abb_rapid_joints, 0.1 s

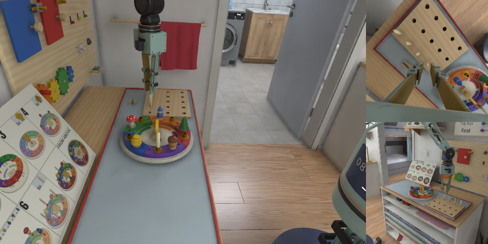R joints 38 58 83 0 39 -78, 740 -564 121, 0 0 -100, -64 77 0, 26. Torso joints 160. Base. Camera 669 435 557, -7 -85 -52, -100 5 6
MoveAbsJ [38.5,57.9,82.8,0.1,39.3,-78.3], vmax, fine, tool0;
g_MoveTo 25.7;
Set_torso [159.8];
Set_base [0.0,0.0,0.0];

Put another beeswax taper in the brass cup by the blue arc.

MoveAbsJ [38.5,59.0,82.7,0.1,38.4,-78.3], vmax, fine, tool0;
Set_base [0.1,0.1,0.0];
